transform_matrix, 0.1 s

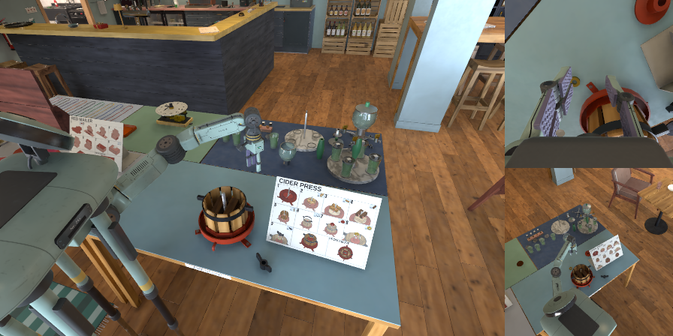R 602 -543 197, -1 -1 -100, -76 -64 1, 48. Base. Camera -372 -667 952, 78 11 -62, 11 -99 -4
matrix: 0.644 -0.765 -0.007 0.602 -0.765 -0.644 -0.007 -0.543 0.001 0.009 -1.000 0.197; gripper: 0.048
base: 0.000 0.000 0.000

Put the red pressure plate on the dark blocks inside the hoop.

matrix: 0.644 -0.765 -0.007 0.603 -0.765 -0.644 -0.002 -0.545 -0.003 0.006 -1.000 0.195
base: 0.016 -0.029 -0.080
